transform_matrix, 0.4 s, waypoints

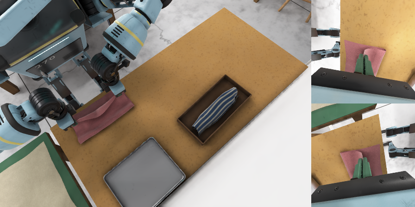R 396 -111 54, 1 -1 -100, -100 7 -1, 2. L 406 113 55, -1 1 -100, 100 -7 -1, 2. Base. Camera 818 25 796, -33 22 -92, 64 77 -4
right matrix: -0.068 -0.998 0.005 0.396 -0.998 0.068 -0.010 -0.111 0.010 -0.006 -1.000 0.054; gripper: 0.002
left matrix: 0.070 0.998 -0.006 0.406 0.998 -0.069 0.013 0.113 0.012 -0.007 -1.000 0.055; gripper: 0.002
base: 0.000 0.000 0.000

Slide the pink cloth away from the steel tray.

right matrix: -0.068 -0.998 0.004 0.366 -0.998 0.068 -0.011 -0.109 0.011 -0.005 -1.000 0.020; gripper: 0.012
left matrix: 0.070 0.998 -0.007 0.376 0.997 -0.070 0.013 0.113 0.012 -0.008 -1.000 0.021; gripper: 0.012
